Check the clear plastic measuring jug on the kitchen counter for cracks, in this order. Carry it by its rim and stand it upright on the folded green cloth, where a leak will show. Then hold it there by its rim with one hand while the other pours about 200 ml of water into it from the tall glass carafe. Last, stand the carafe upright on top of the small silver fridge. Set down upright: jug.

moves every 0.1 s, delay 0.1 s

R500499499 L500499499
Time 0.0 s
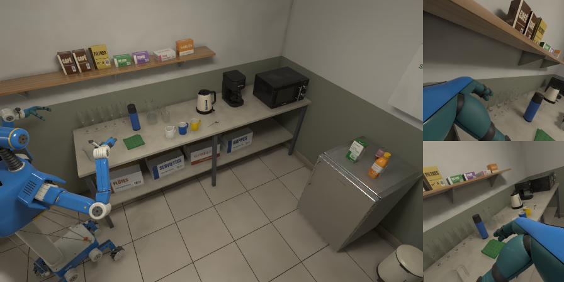C541 R324768547432549554563502578096t515488623i521606624m504606625e344803443 L192761618584552515513507401096t515512623i521394624m504394625e120812571

B501498503
B502492510
L500498498 B505484520
R502499497 B508475530
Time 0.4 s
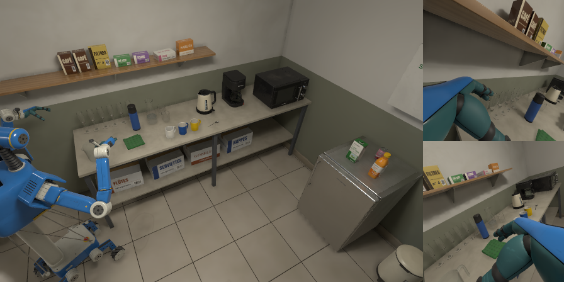C541 R323768549431550552561502579096t515488623i521606624m504606625e345803444 L191761617584551516515506401096t515512623i521394624m504394625e120812569

B510467540
B513460549
B515455557
B518448566
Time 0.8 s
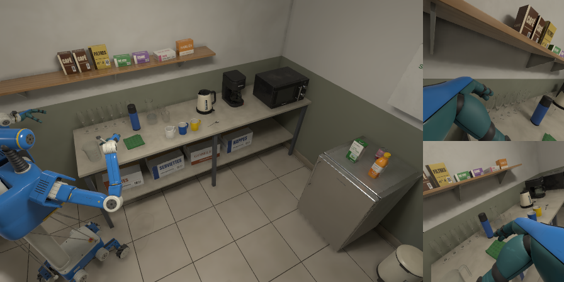C541 R329768559424549542549502587096t515488623i521606624m504606625e366804459 L188761607581552528529507405096t515512623i521394624m504394625e125812549

B520444572
L500499500 B522440577
B523437580
B524434584
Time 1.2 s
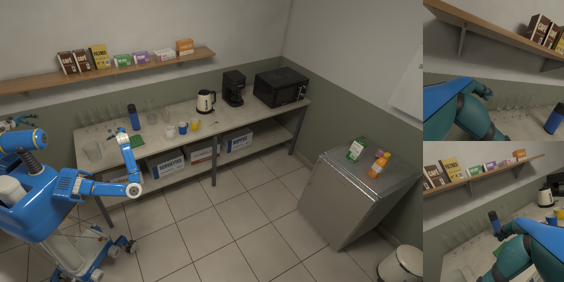C541 R333768575417549525530502596096t515488623i521606624m504606625e390803486 L185761592573552545549507413096t515512623i521394624m504394625e135812522

B525432586
B525433585
B525433584
B523437581
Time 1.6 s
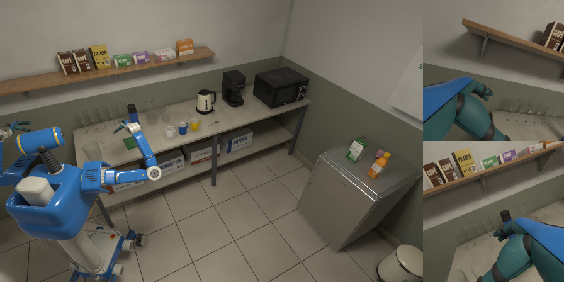C541 R334768594413549503505502600096t515488623i521606624m504606625e411803522 L186760574560552561569507428096t515512623i521394624m504394625e155812494

B522440577
B520444571
B518448566
B516455558
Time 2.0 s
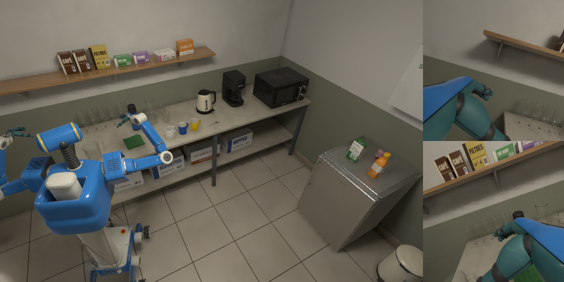C541 R331768611414549485484503599096t515488623i521606624m504606625e421803556 L191760561545552572582507444096t515512623i521394624m504394625e176812475

B514460550
B511467540
B507475531
B505484521
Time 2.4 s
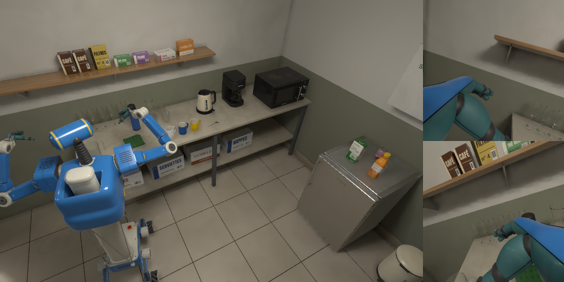C541 R328768620417549475472503596096t515488623i521606624m504606625e424803576 L195760553536552577589507454096t515512623i521394624m504394625e191813467

B502492511
B502494503
B504489501
B509478501
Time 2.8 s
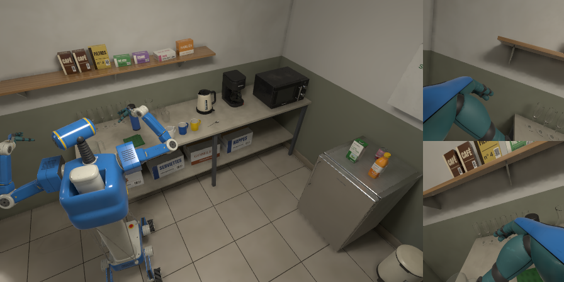C541 R326767621417550473471502596096t515488623i521606624m504606625e424803580 L194761552535552578590506456096t515512623i521394624m504394625e194813465

B513467502
R510502505 B516457503
B519450504
B522444504
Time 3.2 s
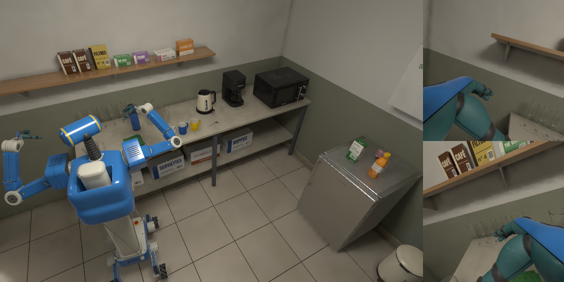C541 R339768633418550473470503595096t515488623i521606624m504606625e438804592 L208761562534552579590506457096t515512623i521394624m504394625e208812476

B524439504
B524436505
B525435505
B525436505
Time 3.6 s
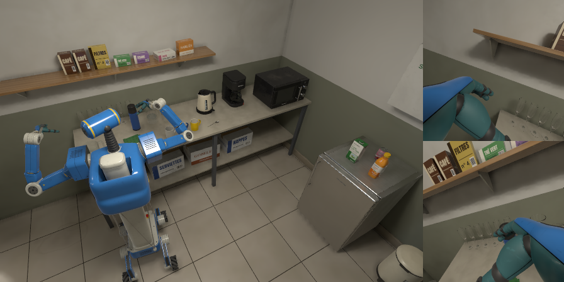C541 R359768652418549471468502595096t515488623i521606624m504606625e458804612 L229761579533552579590507458096t515512623i521394624m504394625e230812493

B524439504
B522443504
B519450504
B516457503
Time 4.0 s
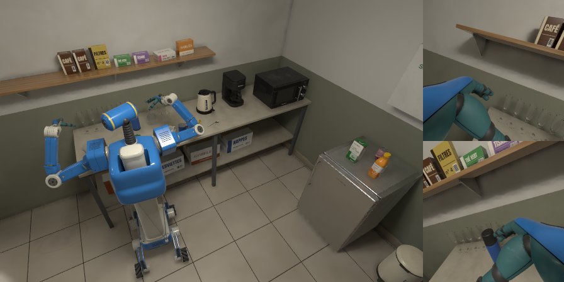C541 R376768667418549470467503595096t515488623i521606624m504606625e472803626 L247760593532552579591507459096t515512623i521394624m504394625e245812505

B513465502
B510475502
B505487501
hold
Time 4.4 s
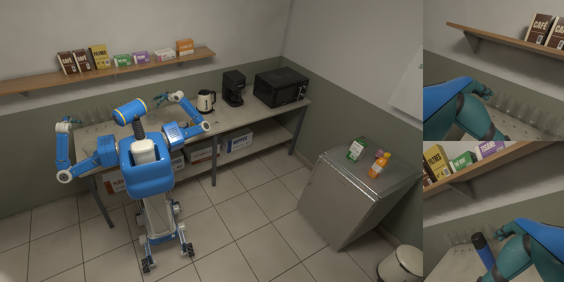C541 R386768676418549470467503594096t515488623i521606624m504606625e484803637 L257760602531552579591507460096t515512623i521394624m504394625e258813514

hold
hold
hold
hold
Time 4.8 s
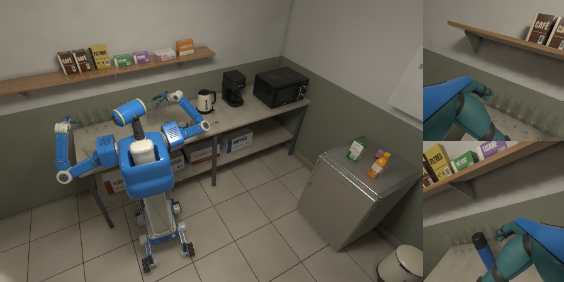C541 R384767675419550470467502594096t515488623i521606624m504606625e484803638 L255761600532551580591506460096t515512623i521394624m504394625e258813515

hold
hold
hold
hold
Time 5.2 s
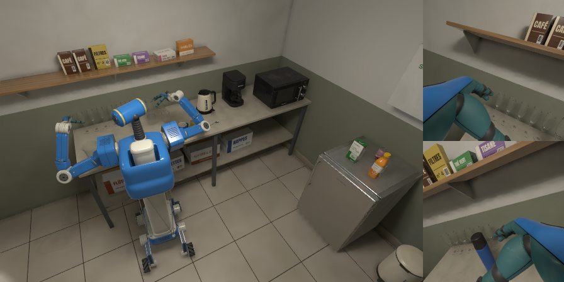C541 R385768676418549470467502594096t515488623i521606624m504606625e485803638 L257761601532552579591507459096t515512623i521394624m504394625e259812515

hold
hold
R501497499 L501497499
R501492499e500494500 L501492499e500493500
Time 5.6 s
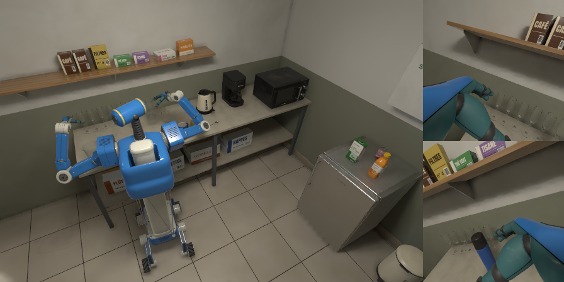C541 R385768676418549470467502594096t515488623i521606624m504606625e485803638 L256761601532552579591506459096t515512623i521394624m504394625e258812515

R501485499e500486500 L501485499e500486500
R501478499e500479500 L501478499e500479500
R501473499e499475501 L501473498e498474501
R501470499e499473502 L501469499e497471501
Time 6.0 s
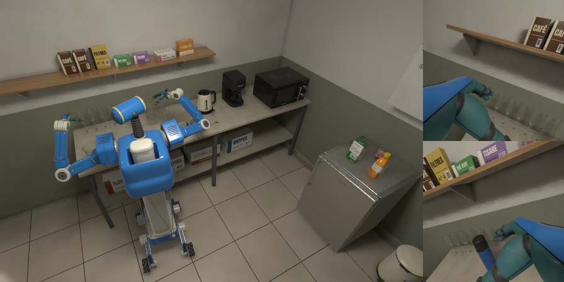C541 R385761676418549470467502594096t515488623i521606624m504606625e484796638 L256754601532552579591506459096t515512623i521394624m504394625e258805515

R501471499e499474502 L501471499e498473501
R501474499e500476501 L501474499e499475500
R501477499e500479500 L501478499e500479500
R501479499e500480499 L501478499e501480500
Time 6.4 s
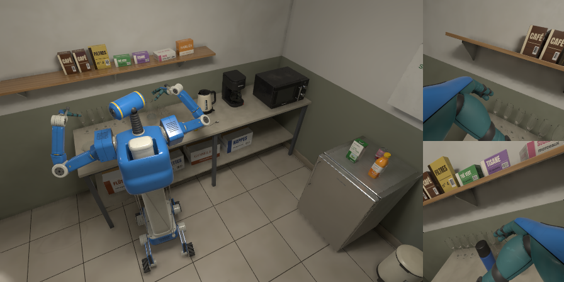C541 R385751676418549470467502594096t515488623i521606624m504606625e484787639 L256744601532552579591506459096t515512623i521394624m504394625e257795515

R501477499e500478500 L501477499e501478500
R501476499e500477500 L501475499e500477500
R501475499e500477501 L501475499e500476500
R501476499e500478500 L501476499e500477500
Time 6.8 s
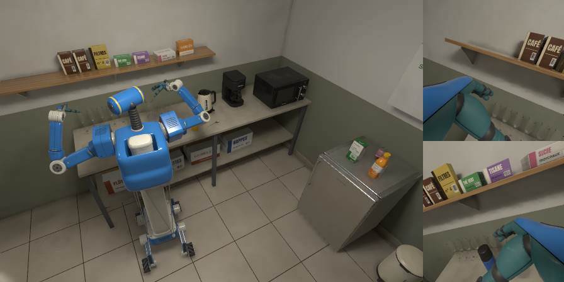C541 R385742676418549470467502594096t515488623i521606624m504606625e484778639 L256735601532552580591507459096t515512623i521394624m504394625e258787515

R501475499e500477500 L501476499e500477500
R501477499e500477500 L501477499e501478500
R501480499e500480498 L501480499e502481499
R501488499e500487498 L501487499e503488499
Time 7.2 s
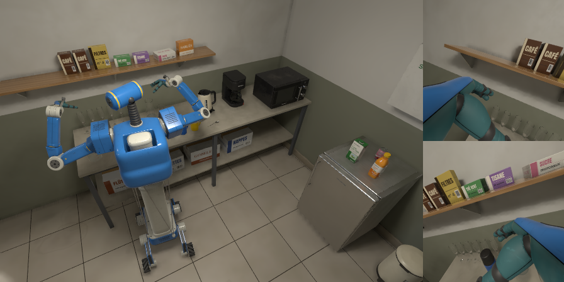C541 R385734676418549470467502594096t515488623i521606624m504606625e484770638 L256727601532552580591507459096t515512623i521394624m504394625e258779515

R501494498
hold
hold
hold
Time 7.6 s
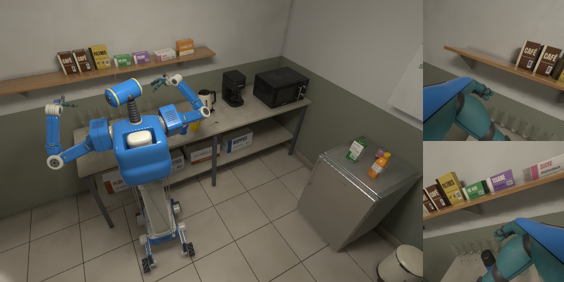C541 R385733676418549470467502594096t515488623i521606624m504606625e485769638 L256726601532552580591507459096t515512623i521394624m504394625e258777515

hold
R501498499
R501498499499500501500
R499497498497500503500
R497496497493500505500e500501500
